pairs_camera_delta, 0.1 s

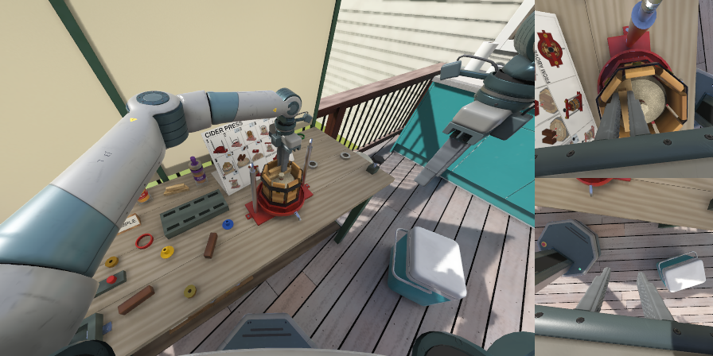R 372 -8 407, 0 69 72, 86 -37 36, 49. L 60 -44 719, 1 69 72, 53 61 -59, 13. Base. Head -1 46. Camera 665, 0 -69 -72

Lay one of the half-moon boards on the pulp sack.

R: position x=+0 y=+0 z=+0 rotation rx=+0.0 ry=+0.0 rz=+0.0 | L: position x=+0 y=+0 z=+0 grip=+15 | base forward=+0 left=+0 turn_left=+0.0
